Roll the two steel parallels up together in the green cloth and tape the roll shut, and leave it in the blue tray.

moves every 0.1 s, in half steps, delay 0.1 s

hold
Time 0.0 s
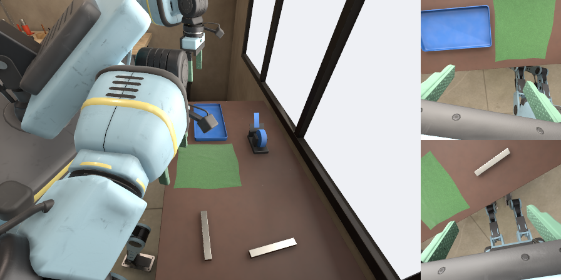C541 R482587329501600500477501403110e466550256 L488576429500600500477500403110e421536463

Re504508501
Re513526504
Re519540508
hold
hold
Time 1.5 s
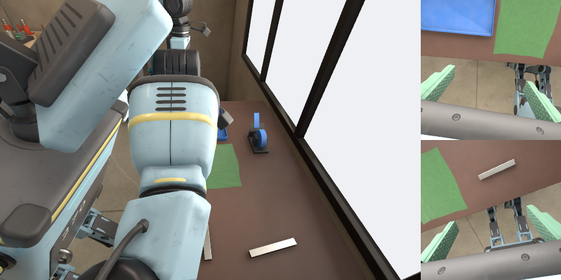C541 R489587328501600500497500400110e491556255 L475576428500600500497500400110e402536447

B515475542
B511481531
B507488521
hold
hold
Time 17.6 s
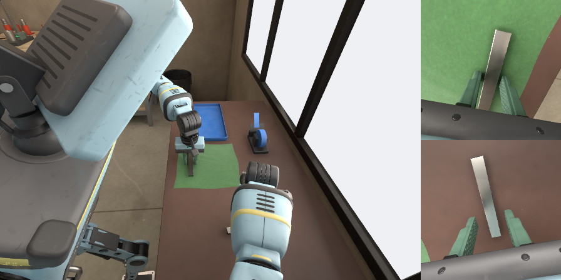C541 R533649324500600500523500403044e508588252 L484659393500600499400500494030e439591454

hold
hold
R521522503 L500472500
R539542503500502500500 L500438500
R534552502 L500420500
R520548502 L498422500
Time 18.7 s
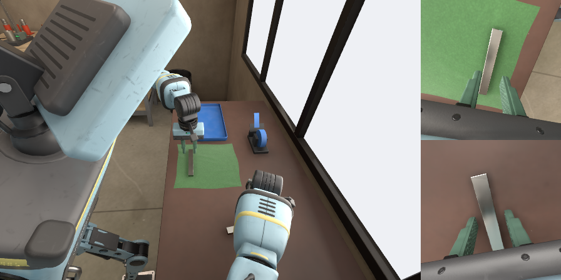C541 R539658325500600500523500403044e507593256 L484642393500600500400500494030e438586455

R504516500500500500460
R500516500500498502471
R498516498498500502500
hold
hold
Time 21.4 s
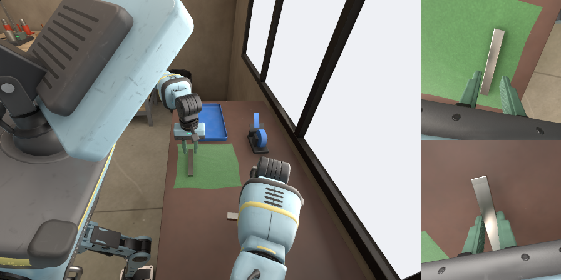C541 R540645325500600500494500400019e507587256 L484642393500600500400500494030e437586455

B495512500
B493516500
B492519500
B491522499
B489526499
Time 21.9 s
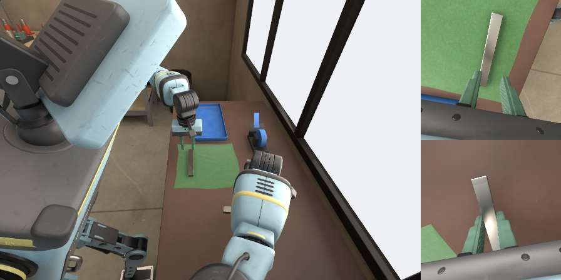C541 R536645333500600500494500400019e503587264 L480642401500600500400500494030e433586464

B487529500
B486532500
B486534500
B485536500
B485537500
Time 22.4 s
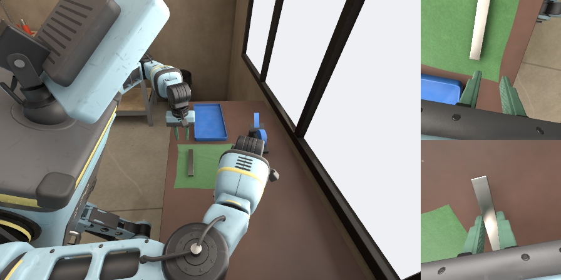C541 R527645349500600500494500400019e494587281 L472642417500600500400500494030e425586480

B484538499
B484539499
B484539500
B484539500
B484538500
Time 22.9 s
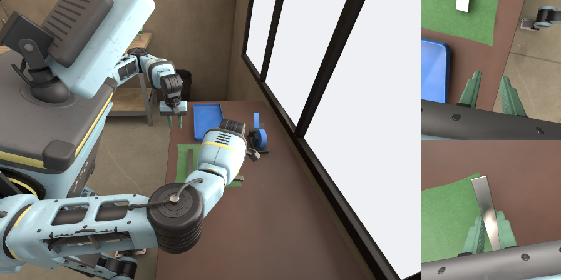C541 R517645369500600500493500400019e484587301 L462642437500600499400500494030e415586500

B484537499
B485535499
B486533500
B487531500
B488529500
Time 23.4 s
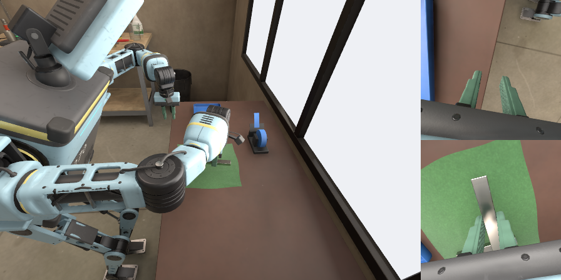C541 R508645387500600500493500400019e475587319 L453642455500600499400500494030e406586518

B490525500
B491522500
B492519500
B494515499
B495511500
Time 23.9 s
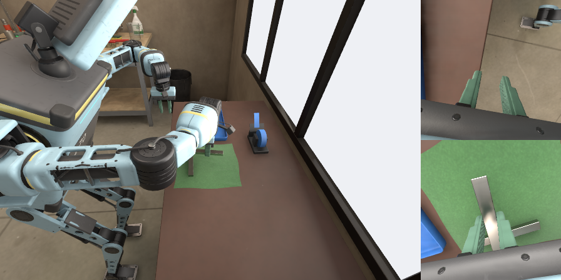C541 R502645399500600500493500400019e469587330 L447642467500600499400500494030e401586529

B497507500
hold
hold
hold
hold
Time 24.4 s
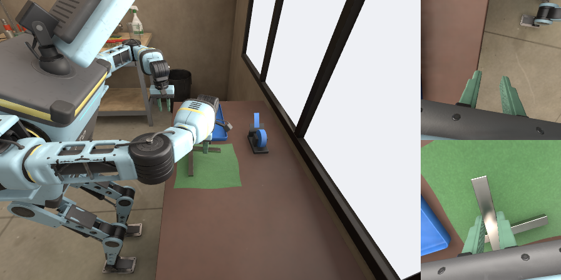C541 R501645401500600500493500400019e469587331 L446642469500600499400500494030e400586531

hold
R496500497500520500500 L509504477495476495500
R495500493500542500500 L522508449490450487500
R493502489500550500500 L530510432488442485500
R493502489500550500500 L533510425488442485493
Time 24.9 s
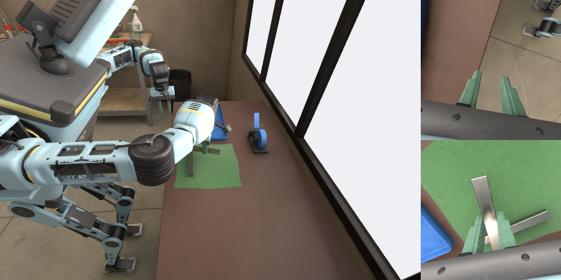C541 R500646400500600500474500404019e469587330 L449643462506600496404505472030e406588529

R491502489500550500500 L535512421488440485500
R490502487500550500500 L535510421486440486500e572510463
R488504487500550500500 L535510421486440486500
R490504485500552500500 L535510421488440485500
R490504487500550502500 L535510423488440485500
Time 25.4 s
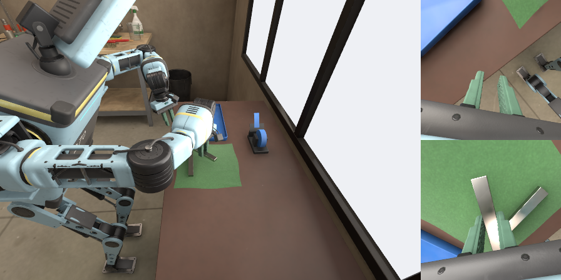C541 R498647397500600500433501426019e469588325 L458646441522597492434509425023e426592518

R491506489500550502500 L535510425486440486500
R491506489498550500500 L535514425486440486500
R493508491498552500500 L534516429488440483500
R495510493500550500500 L531520444488440483500e549532427
R496510497500548500500 L528522462488444485500e533530443
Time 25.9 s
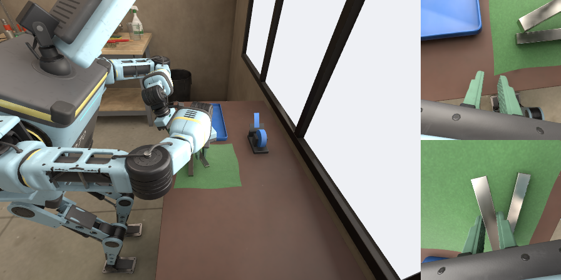C541 R496649394500600500406500465019e469589322 L467650422538593498485505401023e444600498

R498508498500542500500 L516516482491464491500
R498508500500532500500 L503506496
R500502500500518498500 L500498500
hold
hold
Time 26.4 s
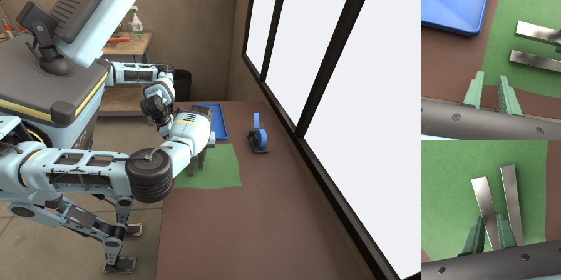C541 R495651393500600500400500494019e469590322 L470652418542591502506500400023e446603494

hold
hold
hold
L498500498
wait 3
R494512501
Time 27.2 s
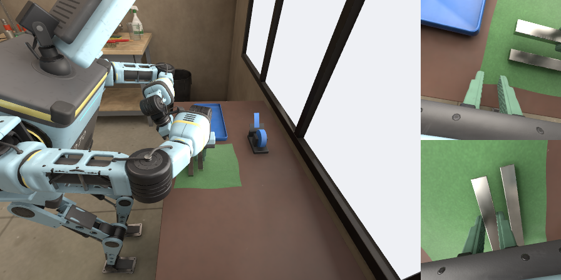C541 R495651393500600500400500493019e469590322 L470652418542591502506500400023e446603494

R490526501
R492530501
R498524500500500500510
R500514500500500500505
hold
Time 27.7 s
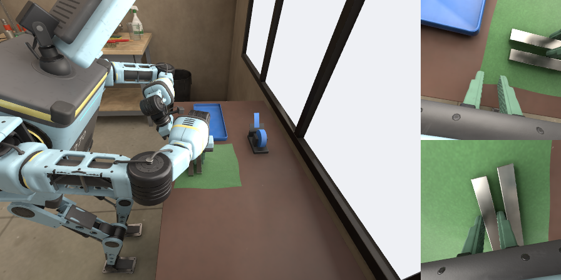C541 R494657394500600500400500493028e468593322 L470652418542591502506500400023e446603494

hold
hold
hold
R500476500
R500454496
R501456478500496500500 L498500500
